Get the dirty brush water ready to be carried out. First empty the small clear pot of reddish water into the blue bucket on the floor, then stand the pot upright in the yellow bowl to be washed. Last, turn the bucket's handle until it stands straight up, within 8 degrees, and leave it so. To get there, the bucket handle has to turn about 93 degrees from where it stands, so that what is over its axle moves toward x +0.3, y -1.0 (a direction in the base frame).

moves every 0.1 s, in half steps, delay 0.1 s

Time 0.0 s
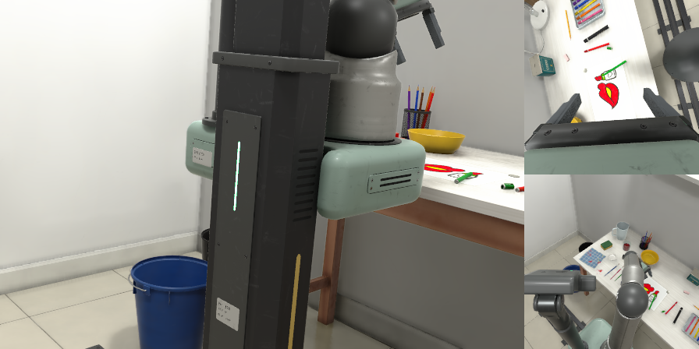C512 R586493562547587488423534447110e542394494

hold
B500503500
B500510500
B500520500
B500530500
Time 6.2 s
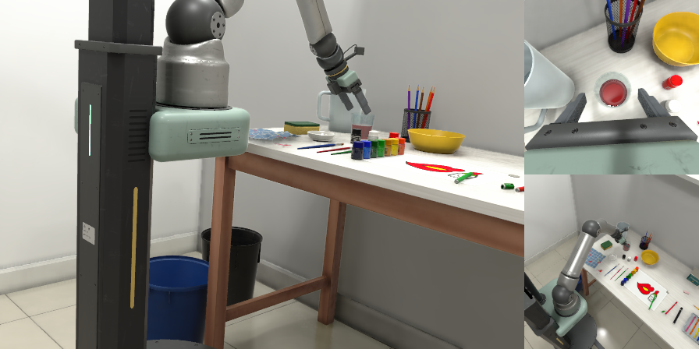C512 R577538682556579523538500407088e508434611

R524540508500500500497
R520532506
R516526506
R510518506
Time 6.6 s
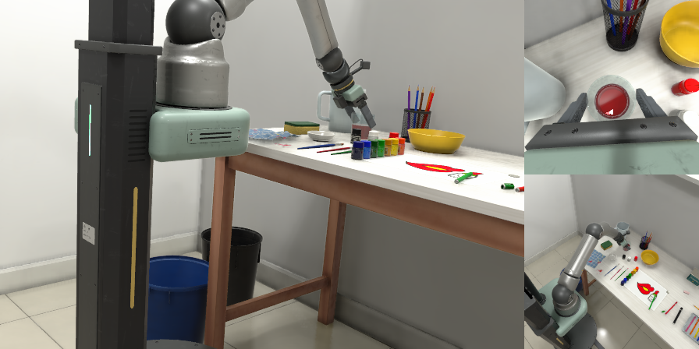C512 R582546684556580523538500407085e512441614

R506510504
hold
hold
R500502500500500500497
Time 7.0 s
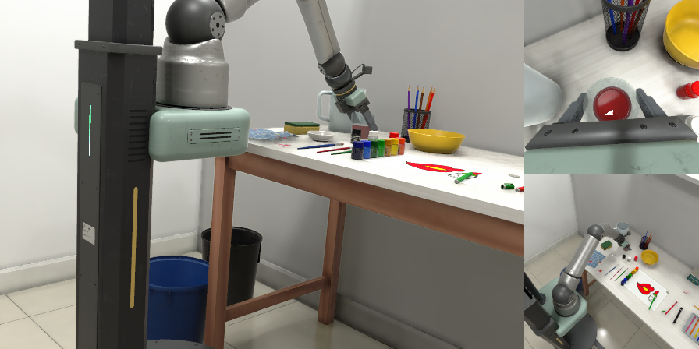C512 R583548684556579523538500407085e512442614

hold
R500500500500500500497
R500498500500500500497
R500500500500500500497
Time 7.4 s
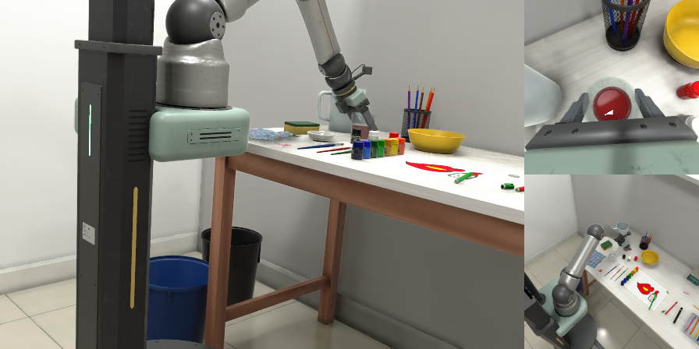C512 R583548684556579523538500407080e512442614

R500500500500500500497
R500500500500500500497
R500500500500500500497
R500500500500500500497
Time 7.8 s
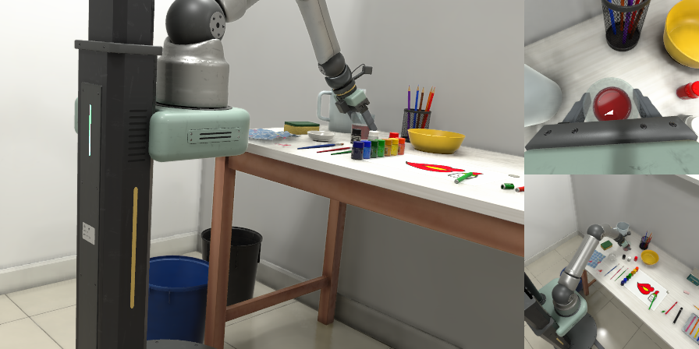C512 R583548684556579523538500407073e512442614

R500500500500500500497
R500500500500500500497
hold
R500500500500500500497
hold
R500500500500500500497
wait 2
R500494500
R500484500
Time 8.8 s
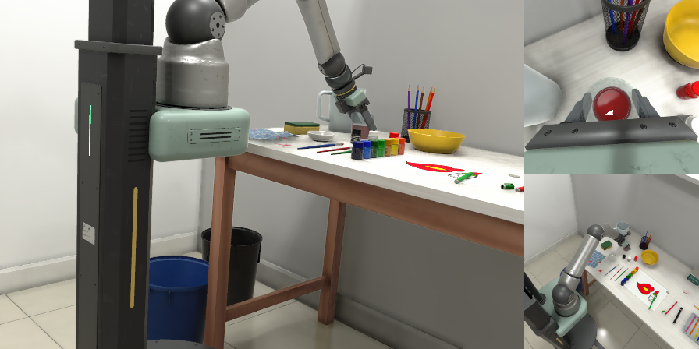C512 R583548684556579523538500407070e512442614

R498468498
R494454494
R486438488
R482428482
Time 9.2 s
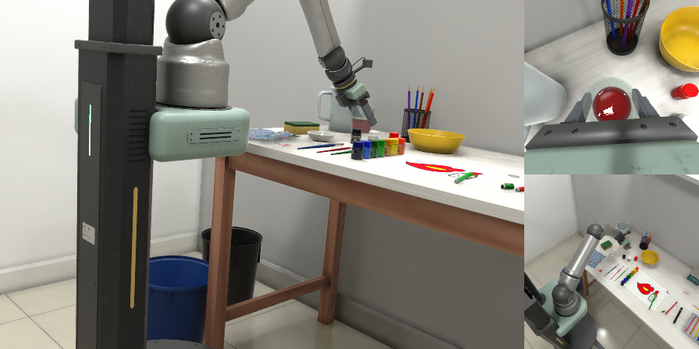C512 R582540684556579523538500407070e511435610

R472426475
R463428469
R461438467
R465452469
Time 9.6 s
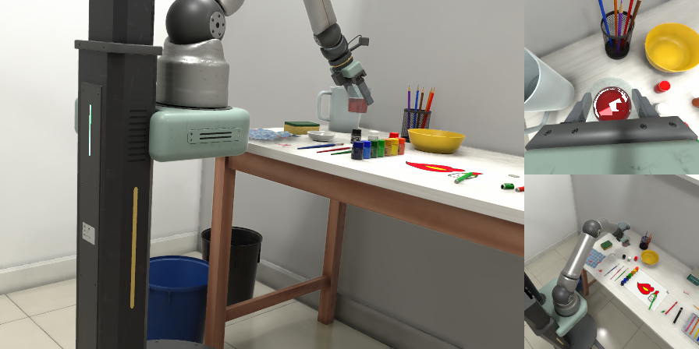C512 R576524678556579523538500407070e505421601

R474470476
R482482484
R492492490
hold
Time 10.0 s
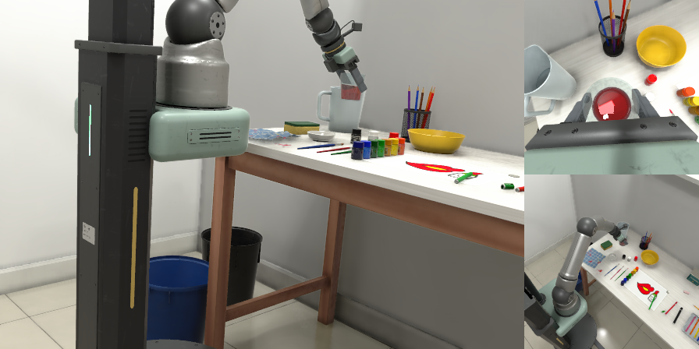C512 R570518673556579523538500407070e502416597

hold
hold
B500501500
B500506503
B500516509
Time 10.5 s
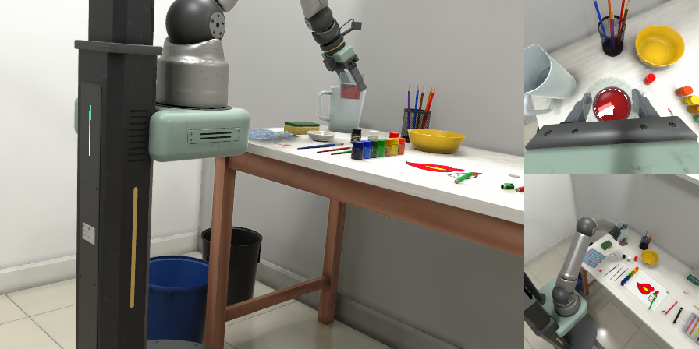C512 R570518673556579523538500407070e501416598

B501528516
B501539523
B501547528
B503554531
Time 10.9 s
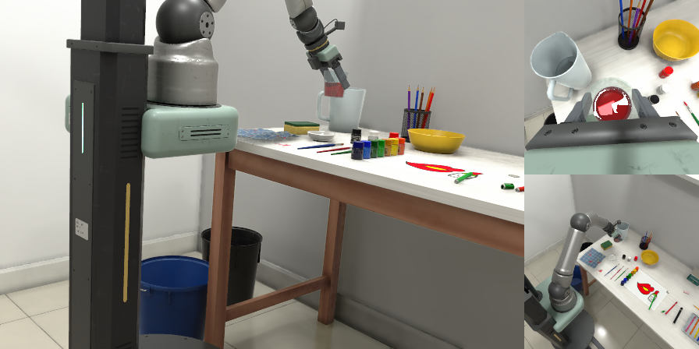C512 R553518689555580526543500410070e486416612

B505559534
B507563536
B509564537
R500500500 B510562537
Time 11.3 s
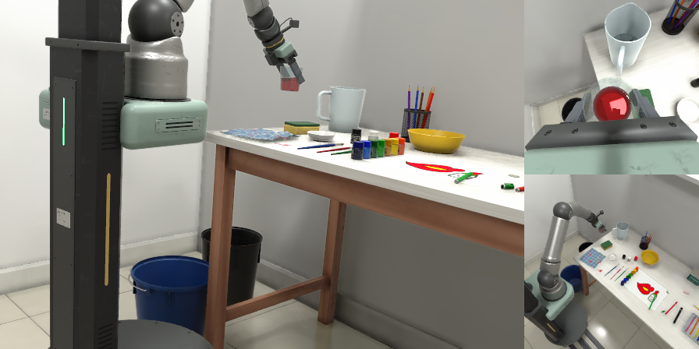C512 R518518718552579532552500415070e459416636

B511558535
B512553532
B511546527
B510537522
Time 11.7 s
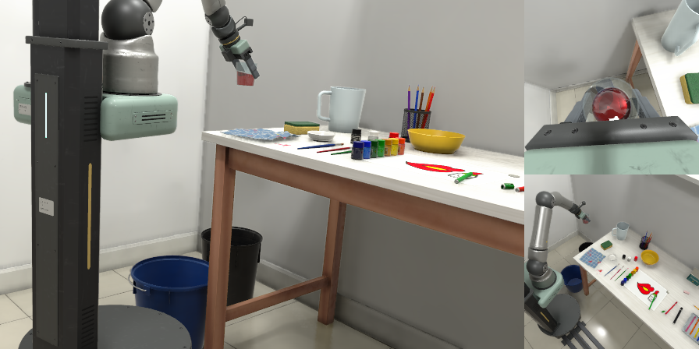C512 R483519745548579537561500421070e435416656

B508527517
B505517511
hold
hold
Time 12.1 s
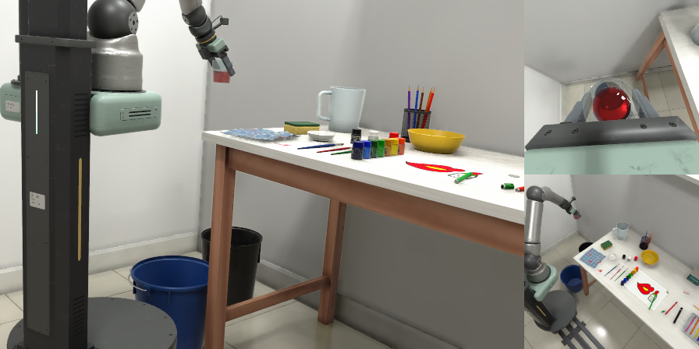C512 R468518756547579539564500424070e426416663

hold
hold
hold
hold
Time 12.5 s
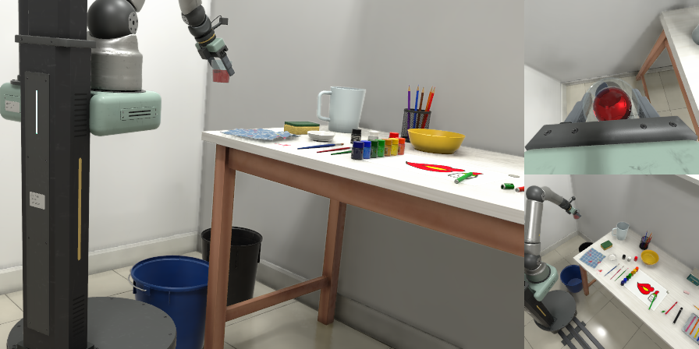C512 R469518755547579539564500424070e427416662

hold
R500502500
R500512500e500512500
R500526500e501528498
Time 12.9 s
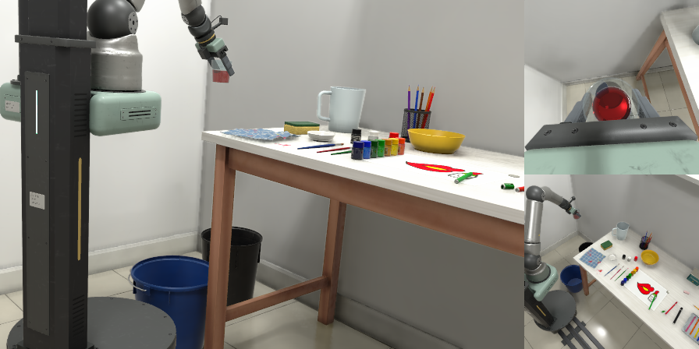C512 R469519755547579539564500424070e427417662

R500538500e501540498
R500546500e499544502
R500552500e498546506
R498546499e499542504
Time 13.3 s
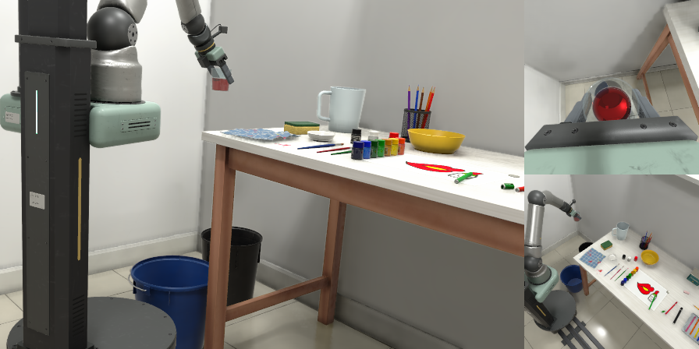C512 R469528755547579539564500424070e426427663

R498540499e498538499
R500538500e498538499
R500536500e501538498
R500536500e501538498
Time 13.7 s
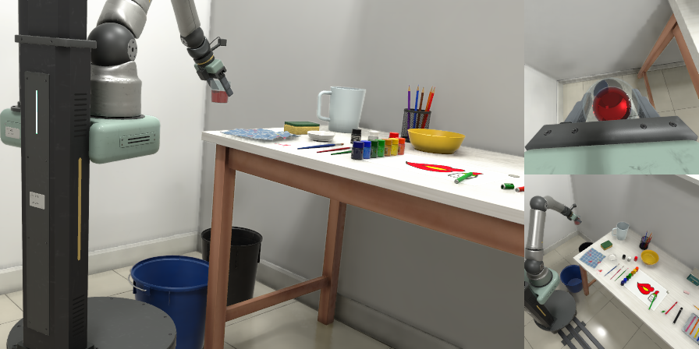C512 R469538755547579539564500424070e426436663

R500536500e501538498
R498538499e501538498
R498538499e501538498
R500538500e500540500
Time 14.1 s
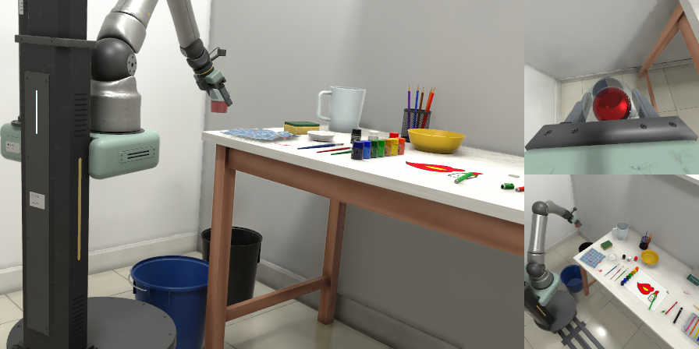C512 R468546755547579539564500424070e426444663

R500540500e500540500
R500538500e501540498
R500530500e502538494
R500518500e502526494
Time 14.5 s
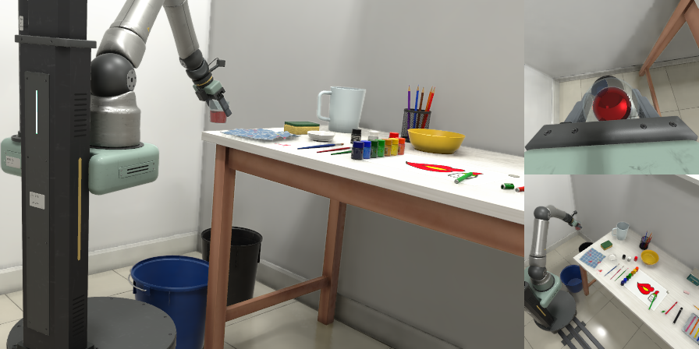C512 R469555755546579539564500424070e427453663

hold
hold
R498506493500504500500
R494516486500506500500
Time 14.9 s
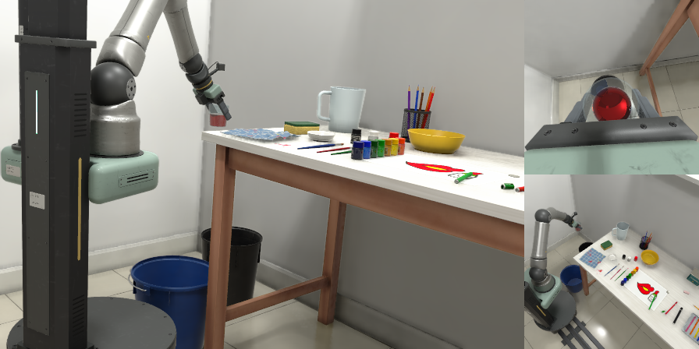C512 R469557755547579539564500423070e426454662

R489526476500510500500
R485536466500516500500
R478550454500522500500
R475560444500528500500
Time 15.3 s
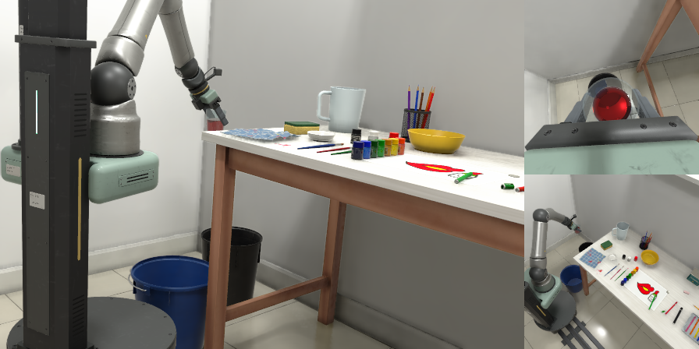C512 R466563749550579534556500417070e420455665

R470568439500532500500
R470574434498532499500
R470578434498534499500
R471580437500534500500
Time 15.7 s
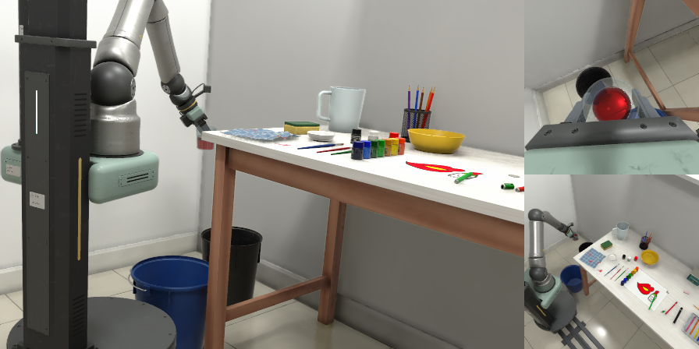C512 R459579735557579521535500406070e410461671

R470582439500534500500
R472584439500534500500
R474586442500534500500
R473586444500532500500
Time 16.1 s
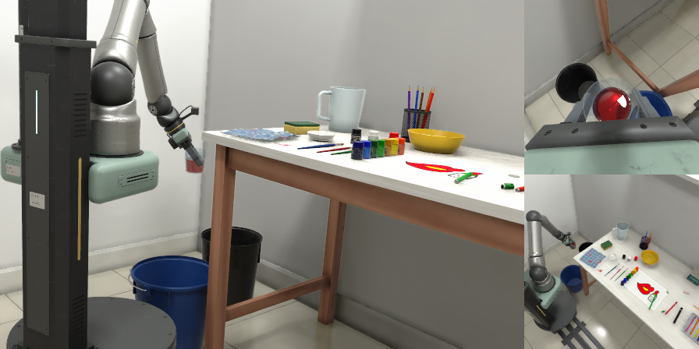C512 R453598721561579506509500400070e402473679

R474584448500532500500
R476584449500532500500
R477584453500532500500
R477584458499530502500
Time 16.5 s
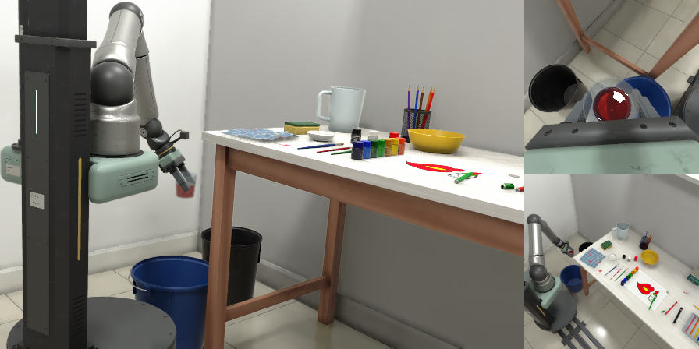C512 R448617710561579491484500401070e399488687

R481582461499528502500
R482578463500528500500
R481576467500528500500
R484574470499526502500
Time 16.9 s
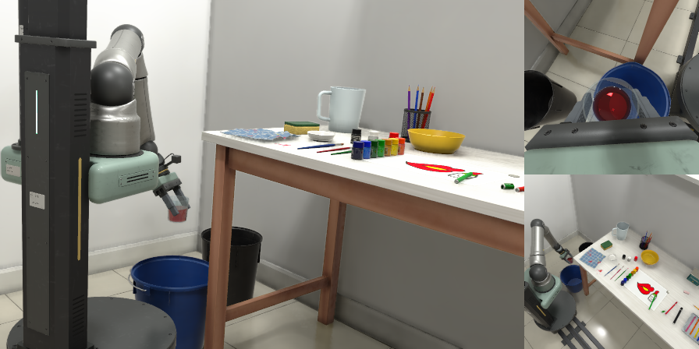C512 R443635701557579478463500407070e400503692

R487572475503524503500
R487568481505522506500
R489564488508520509500
R491560495513520512500
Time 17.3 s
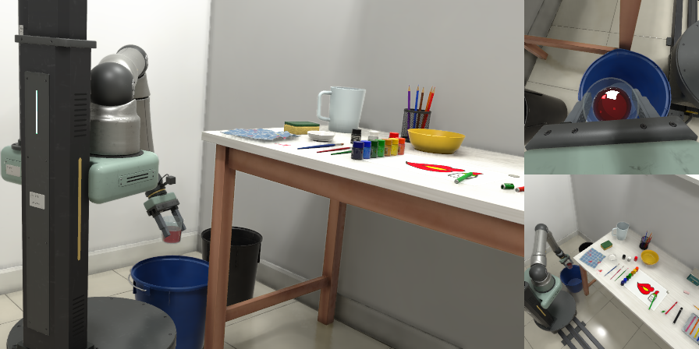C512 R441649696551581470448500414070e402514694

R491552502518518516500
R494546506523518520500
R495540509525518520500
R497534510526516518500
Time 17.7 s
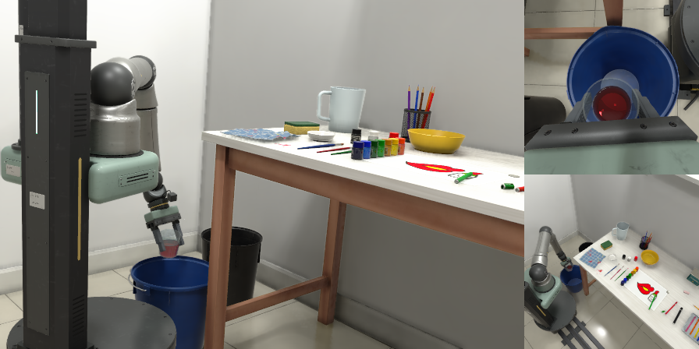C512 R439662697535591476434505425070e411520695

R499526510528516519500
R499518510530516519500
R501512511530516518500
R499508510528516517500
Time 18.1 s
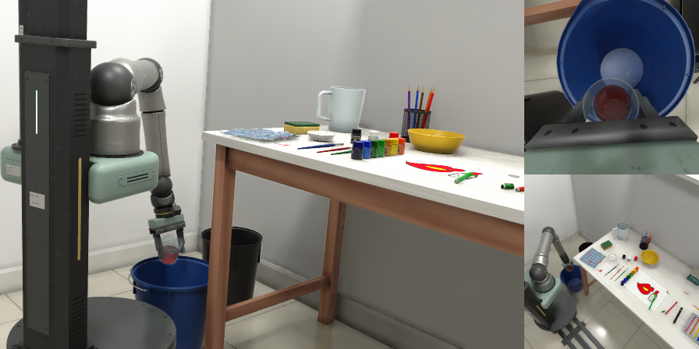C512 R438668699519598493425510435070e413521695

R502502509529516515500
R502496509529516513500
R502492507529514513500
R504490507528514513500
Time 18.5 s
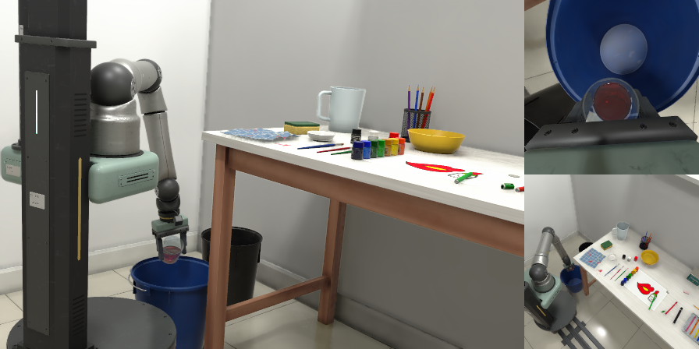C512 R439668701508599514416514448070e412522695

R505490506528514511500
R505488506529514509500
R503488503527514508500
R505488504527514508500
